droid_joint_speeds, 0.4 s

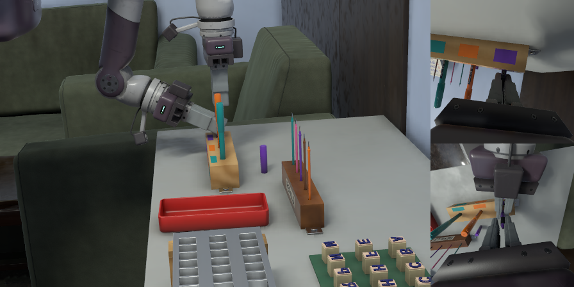R joints -28 59 18 75 -1 28 36, 466 21 122, 0 -1 -100, 13 99 -1, 15. L joints -23 67 56 71 0 -79 0, 461 24 68, 84 -34 -43, 38 93 -1, 9. Torso joints 825. Base. Camera 165 -1286 466, 20 93 -31, 97 -23 -6

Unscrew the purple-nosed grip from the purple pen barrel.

[-0.05, -0.09, 0.08, 0.13, 0.00, -0.11, 0.06, 0.84, 0.00, 0.00, 0.00, 0.00, 0.00, 0.00, 0.00, 1.00, 0.000, 0.000, 0.000, 0.000]
